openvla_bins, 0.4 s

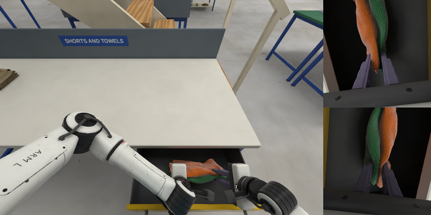R 238 295 574, -19 25 95, 0 -97 26, 22. L 76 294 577, 12 26 96, 0 97 -26, 20. Base. Head 0 49. Camera 1356, 0 -65 -76

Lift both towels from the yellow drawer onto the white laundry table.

128 125 126 135 128 128 0 128 126 126 135 128 128 0 128 128 128 128 128
